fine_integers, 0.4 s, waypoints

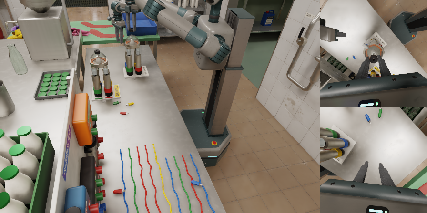R 683 -347 178, 0 0 -100, 62 -78 0, 41. L 577 -143 348, 0 1 -100, -89 46 1, 31. Base. Camera 531 1359 888, -9 -77 -64, -100 9 4
68344,-34745,17776,-29665,-10321,19,4092,57717,-14336,34813,-16257,26875,107,3094,0,0,0

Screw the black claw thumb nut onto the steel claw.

68324,-34759,17761,-29664,-10324,-17,4092,57729,-14434,34199,-16254,26881,79,2425,-38,76,2
